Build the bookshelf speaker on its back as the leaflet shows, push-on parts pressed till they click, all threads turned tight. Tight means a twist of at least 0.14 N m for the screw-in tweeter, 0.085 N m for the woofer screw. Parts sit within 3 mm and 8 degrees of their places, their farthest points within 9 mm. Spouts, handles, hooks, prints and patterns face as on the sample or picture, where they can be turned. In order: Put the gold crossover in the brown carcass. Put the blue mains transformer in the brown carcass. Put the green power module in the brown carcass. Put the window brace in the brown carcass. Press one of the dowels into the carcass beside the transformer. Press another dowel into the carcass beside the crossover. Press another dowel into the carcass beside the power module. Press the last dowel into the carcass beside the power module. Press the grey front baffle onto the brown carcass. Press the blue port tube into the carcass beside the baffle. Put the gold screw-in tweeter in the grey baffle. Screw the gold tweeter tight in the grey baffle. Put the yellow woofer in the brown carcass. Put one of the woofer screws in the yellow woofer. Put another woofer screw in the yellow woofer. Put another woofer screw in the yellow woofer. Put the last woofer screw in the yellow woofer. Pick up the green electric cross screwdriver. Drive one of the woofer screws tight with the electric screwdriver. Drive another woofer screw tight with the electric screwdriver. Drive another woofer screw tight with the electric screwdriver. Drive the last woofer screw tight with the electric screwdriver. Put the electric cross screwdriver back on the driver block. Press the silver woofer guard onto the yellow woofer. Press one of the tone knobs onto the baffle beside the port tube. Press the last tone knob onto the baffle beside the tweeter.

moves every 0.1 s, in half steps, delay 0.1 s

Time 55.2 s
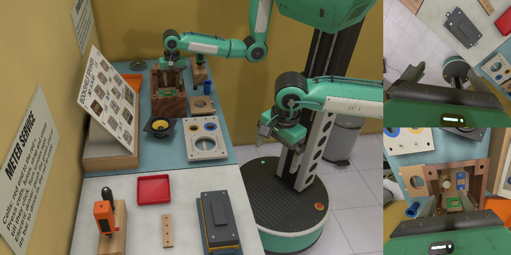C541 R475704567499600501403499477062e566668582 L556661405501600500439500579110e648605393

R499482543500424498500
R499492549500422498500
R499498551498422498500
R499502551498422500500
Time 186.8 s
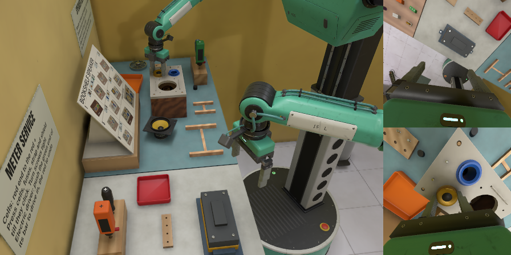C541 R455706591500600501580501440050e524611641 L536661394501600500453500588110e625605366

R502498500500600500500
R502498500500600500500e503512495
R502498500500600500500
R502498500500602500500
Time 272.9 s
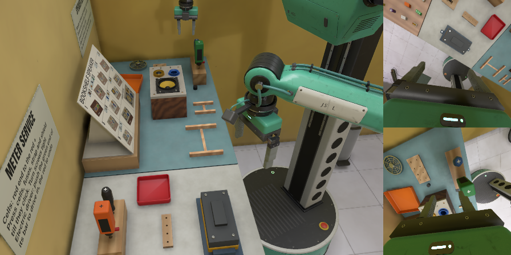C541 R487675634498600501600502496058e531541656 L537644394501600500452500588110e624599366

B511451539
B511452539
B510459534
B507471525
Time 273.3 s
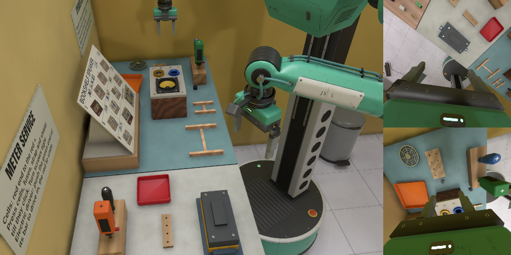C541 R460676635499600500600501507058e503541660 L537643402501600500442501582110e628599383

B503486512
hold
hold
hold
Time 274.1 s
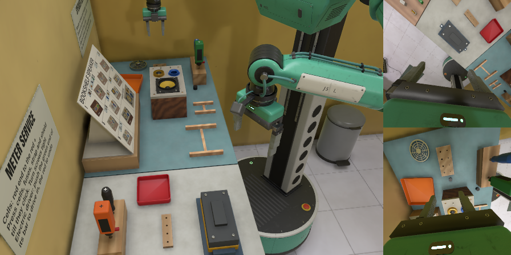C541 R451676632498600500599502512058e491541660 L538644403501600500438500579110e629599389

hold
hold
hold
R500506502e498510500 L500504502e496508501
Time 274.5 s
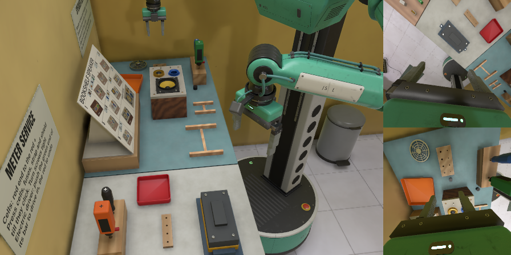C541 R451675632498600500599502512058e491541660 L538644403501600500438500579110e629599389

R500518502e498522500 L500518502e496520501
R502532500e500536500 L502532502e498532500
R504542499e498546500 L504544499e498542500
R504548499e496552501 L504550499e498546500
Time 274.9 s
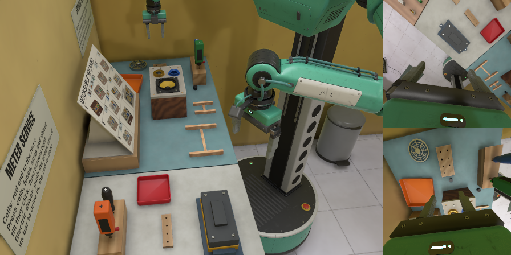C541 R450680632498600500599502512058e491545660 L538648404501600500438500579110e629603389

R502544500e498550500 L504546499e498544500
R502538500e500544500 L502540500e496542501
R502534502e500540500 L502536500e496540501
R502534502e500540500 L504536501e498538500
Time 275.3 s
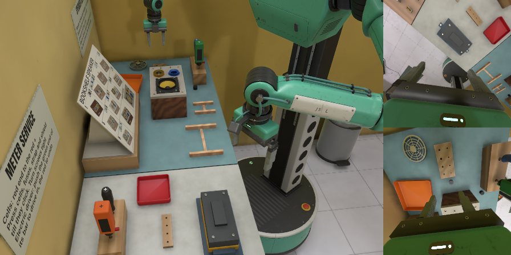C541 R451690632498600500599502512058e491556660 L538658403501600500438500579110e629613389

R502536500e500540500 L504536501e498540500
R504536499e500542500 L502536500e496540501
R504536499e500540500 L502538500e496540501
R502530500e500536500 L502532500e498536498
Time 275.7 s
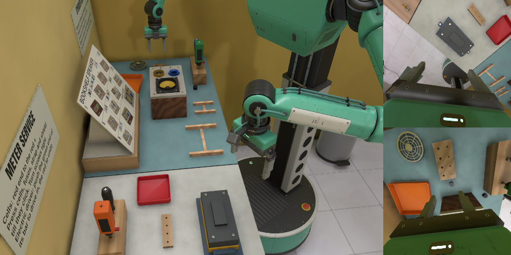C541 R451699632498600500599502512058e491564660 L538667403501600500438500579110e629622390

R502518500e502524500 L504518499e496528499
L504504499
hold
hold
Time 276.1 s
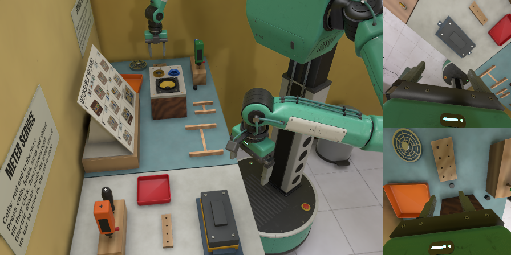C541 R450703632498600500599502512058e491569660 L538672403501600500438500579110e629627389

hold
hold
R492504512500512500484
R481512525500528500500
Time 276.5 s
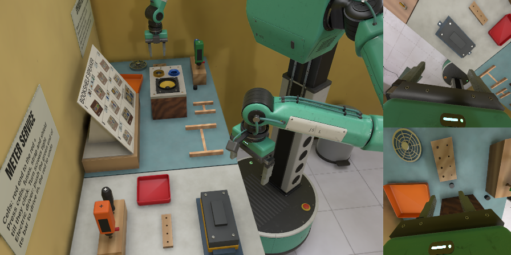C541 R450704633498600500599502511058e491569660 L538672403501600500438500579110e629627389

R466522538500548500500
R450528552500564500500
R444532560500572500500
R442534562500576500500
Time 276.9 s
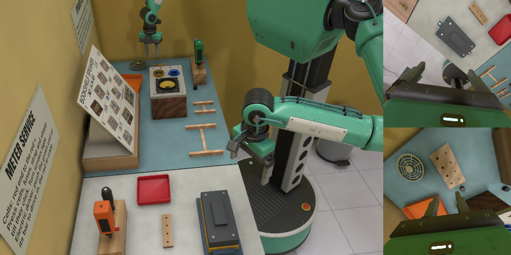C541 R441709642499600501596501471042e490575661 L538672403501600500438500579110e629627389

R441534564500578502500
R441534564500576502500
R442534562500576500500
R444536560500576500500
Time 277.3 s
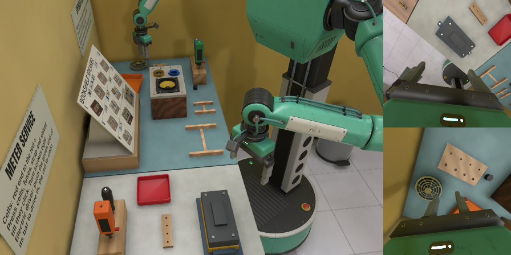C541 R427717656499600500563501422042e487589661 L538672403501600500438500579110e629627389

R451542554500572502500
R461546544500564502500
R479542525502542502500
R495532507502522502500
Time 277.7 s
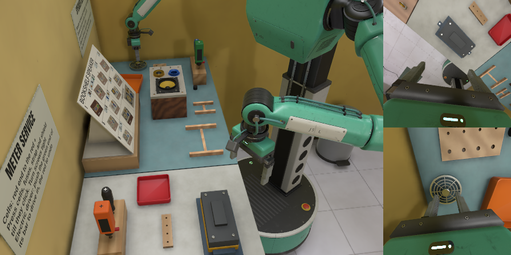C541 R417727667500600500516500401042e485607659 L538672403501600500438500579110e629627389

R502516502
hold
R502498500500500500500
hold
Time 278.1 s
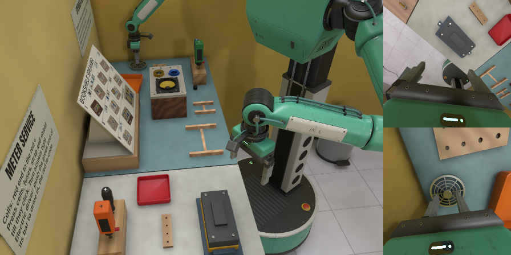C541 R416731668499600500510500401042e484612657 L538672403501600500438500579110e629627389

hold
hold
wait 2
R502494500
hold
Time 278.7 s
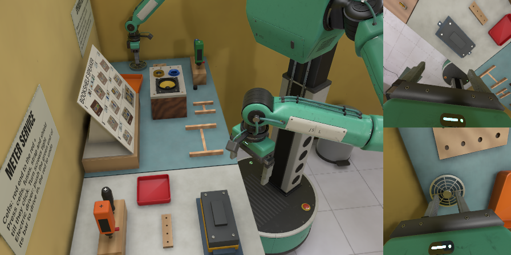C541 R416731667499600500510500400042e484612657 L538672403501600500438500579110e629627389

hold
R504498499
hold
R504502499
R502512500
R502514500
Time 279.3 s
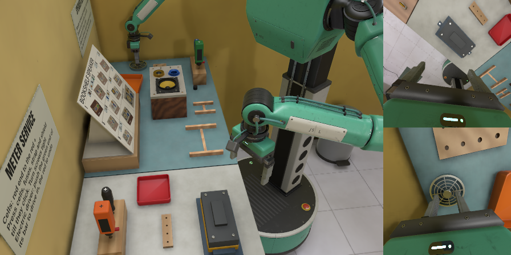C541 R416731667499600500510500400042e484612657 L538672403501600500438500579110e629627389

R502506500
R504504499
R504512499
R504512499500500500460
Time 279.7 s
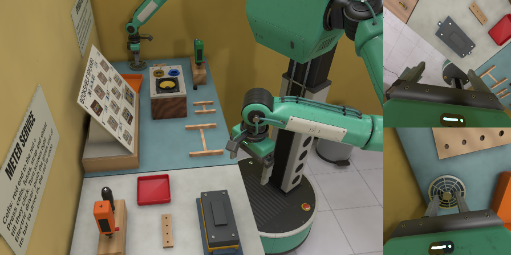C541 R416733667499600500510500400042e484615656 L538672403501600500438500579110e629627389

R502504500500500500460
R502498502500500500471
hold
R502488500
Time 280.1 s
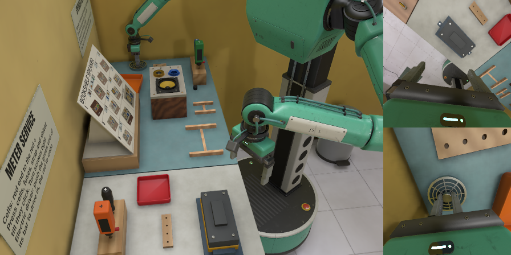C541 R416735667500600500510500400022e484617656 L538672403501600500438500579110e629627389

R502470500
R503442497
R508418490
R517408474
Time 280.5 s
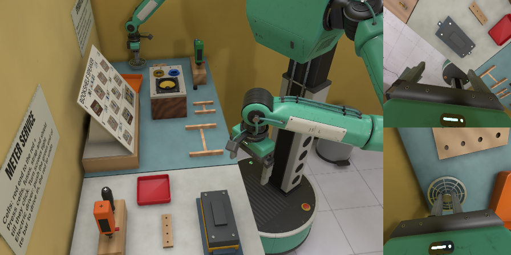C541 R416729667500600500510500400021e485611658 L538672403501600500438500579110e629627389

R530412448
R539424428500498500500
R546440412
R550452403
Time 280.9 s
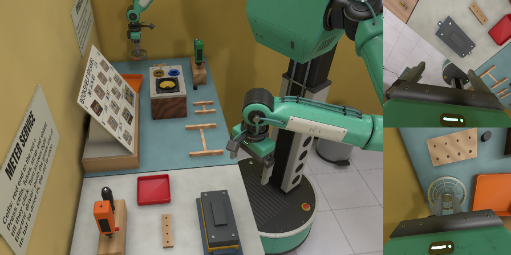C541 R422711657499600501511501401021e487589661 L538672403501600500438500579110e629627389

R552460400
R551464398
R553466398
R553466398
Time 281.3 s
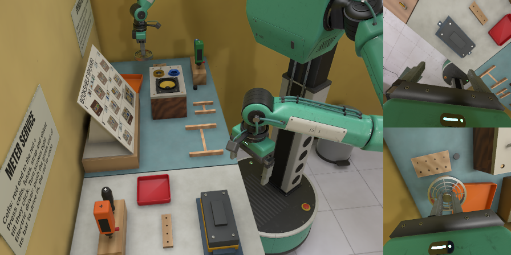C541 R433702635499600501511501401021e489577660 L538672403501600500438500579110e629627389

R553464398
R553464398
R551466398
R552466400
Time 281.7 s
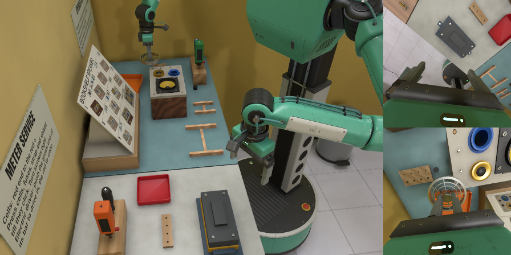C541 R444695612499600501511501401021e489573660 L538672403501600500438500579110e629627389

R552466400498498500500
R551466398
R553470398
R550480403
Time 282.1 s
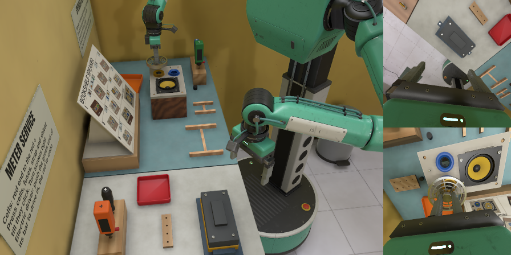C541 R456688590499600500512500401021e487580660 L538672403501600500438500579110e629627389

R546496412
R537518428
R528540449
R518550469
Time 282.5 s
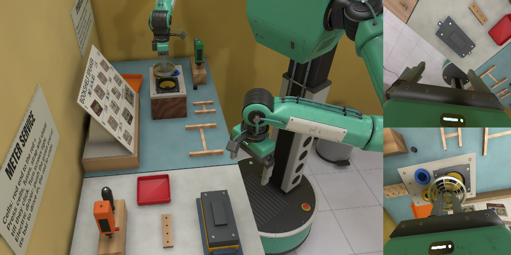C541 R465687571499600500512500401021e484605658 L538672403501600500438500579110e629627389

R510546488500498500500
R504530499
R504512501
hold
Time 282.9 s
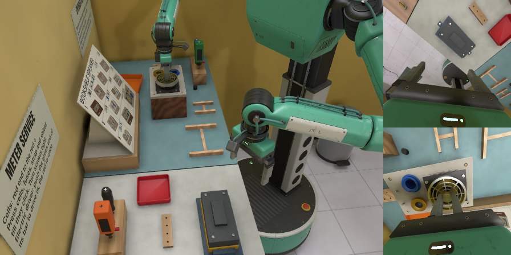C541 R467697567499600500512500401021e484618655 L538672403501600500438500579110e629627389

R502498502
hold
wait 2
R500500502
hold
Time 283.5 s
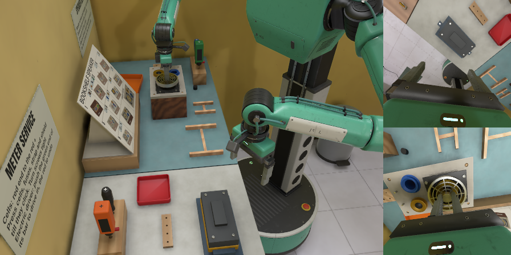C541 R468697567499600500512500401021e484618655 L538672403501600500438500579110e629627389

hold
hold
R502502502
R502508502
R502514502
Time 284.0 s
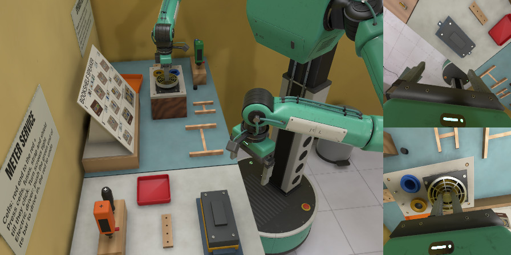C541 R467698567499600500512500401021e484618655 L538672403501600500438500579110e629627389

R502516502
R502518502
R502520502
R503522503
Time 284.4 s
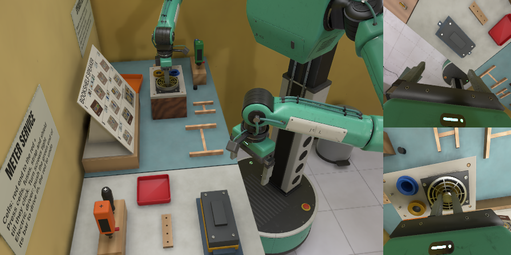C541 R467701567499600500512500401022e484620655 L538672403501600500438500579110e629627389

R503528505
R503530505
hold
hold
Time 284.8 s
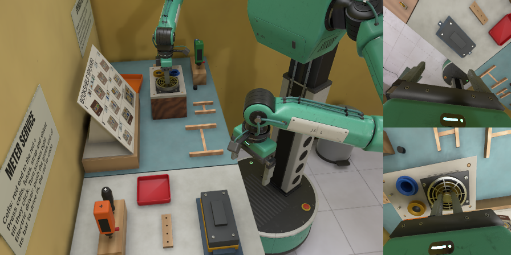C541 R468702567498600500513500401021e484620655 L539672403501600500438500579110e629627389

R503526505500502498500
hold
hold
R503510503
R502496502500500500500
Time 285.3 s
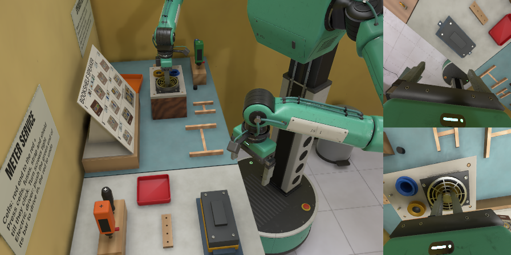C541 R468702567498600499512500401021e484620655 L539672403501600500438500579110e629627389

R502494502
R502492502
hold
hold
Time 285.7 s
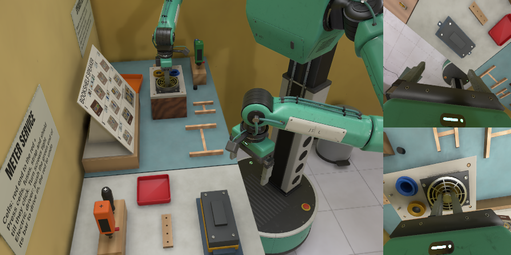C541 R468702567499600499512500401021e484620655 L538672403501600500438500579110e629627389

R502498502
hold
hold
hold
R502498502500500500513
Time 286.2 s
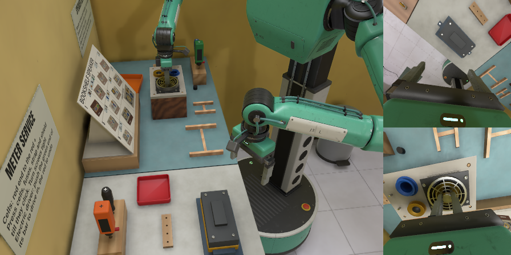C541 R468702567499600499512500401021e484620655 L538672403501600500438500579110e629627389

hold
hold
hold
R502498500
R502484502
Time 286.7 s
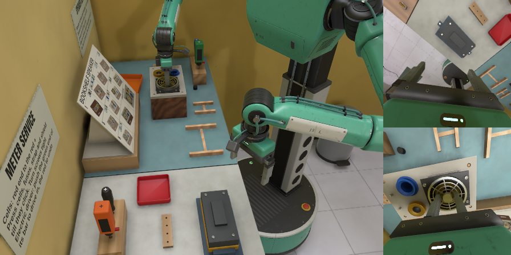C541 R468702567499600499512500401034e484620655 L538672403501600500438500579110e629627389

R503466503500498500500
R511462514500492500500
R523470528500486500503
R539490549500480500500
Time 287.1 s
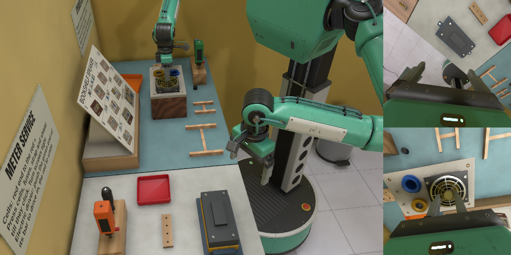C541 R468697568499600499515500401034e484614656 L538672403501600500438500579110e629627389

R556508567500476500500
R565516580500472500500
R568520583500468500500
R568524585500468500500
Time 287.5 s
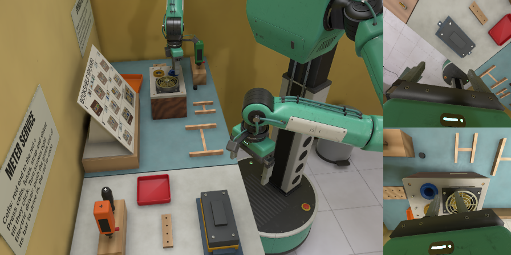C541 R479697582498600499532500405037e485591660 L538672403501600500438500579110e629627389

R568528585502468500500
R562538578502470498500
R556552569500470498500
R543568554500472500500
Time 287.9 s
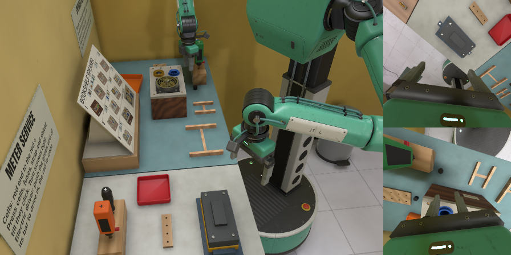C541 R493704600499600499555500416037e485577657 L538672403501600500438500579110e629627389

R528578535502474500500
R514586517502484500500
R505590505500494500500
R502574500
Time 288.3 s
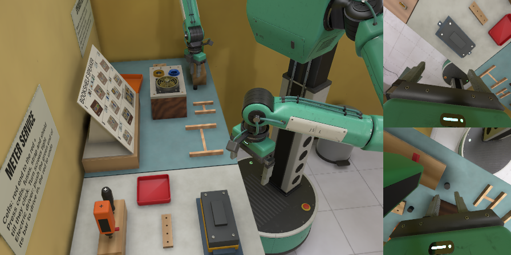C541 R499722608500600500569500428037e485591660 L538672403501600500438500579110e629627389

R502548500
R502522500
hold
hold
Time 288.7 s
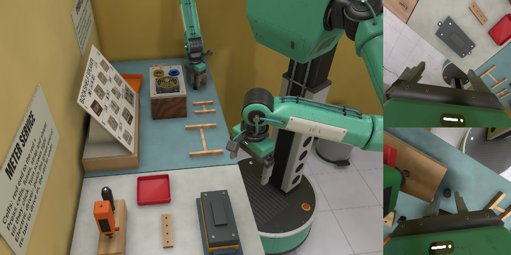C541 R499734609500600500569500428037e488603661 L538672403501600500438500579110e629627389

hold
hold
R502508502
R502516500
R502514500
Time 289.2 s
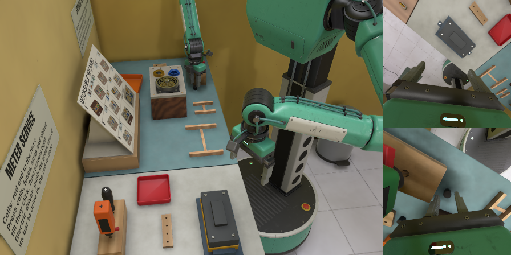C541 R499734609500600500569500428037e488604661 L538672403501600500438500579110e629627389

R502510500
R502512502500498502500
R502514502
R502510502
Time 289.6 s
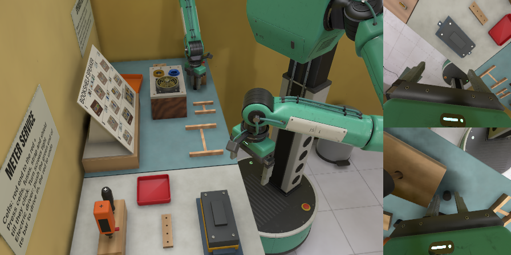C541 R499738608499600500570500428037e489608662 L538672403501600500438500579110e629627389

hold
hold
R502498500500500500463
hold
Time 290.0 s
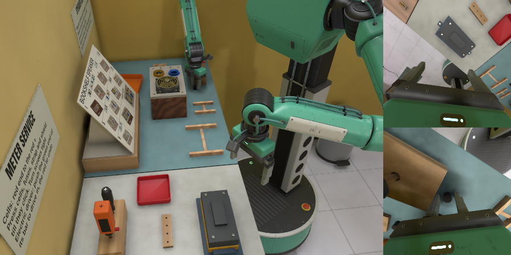C541 R499739609499600500570500428037e489609662 L538672403501600500438500579110e629627389

hold
hold
R502496500
R502482500
R502462500
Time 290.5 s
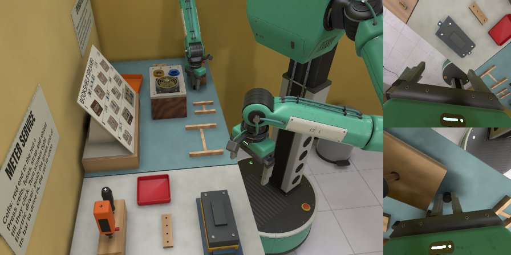C541 R499739608499600500570500428020e489609662 L538672403501600500438500579110e629627389

R502436502
R502414502
R500400500500496500500
R496396499500490500500
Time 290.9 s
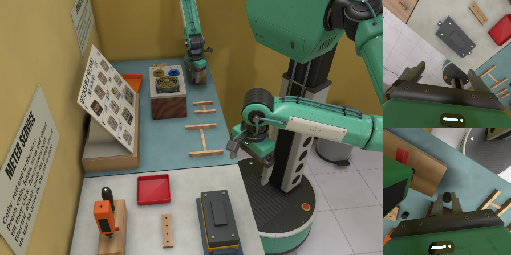C541 R499726609499600500570501429020e486595660 L538672403501600500438500579110e629627389

R481404498500482500500
R463418498500478500500
R440436497500476500500
R421452497500474500500
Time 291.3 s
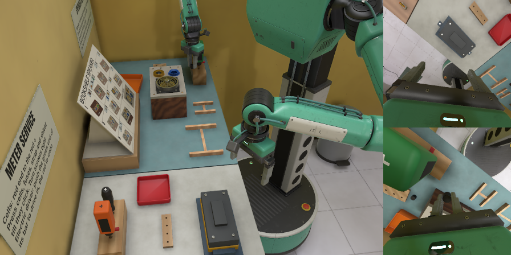C541 R495705608499600500578501437020e484571655 L538672403501600500438500579110e629627389

R411466497500474500500
R411476495500476500500
R427494496500480500500
R452510496498486500500
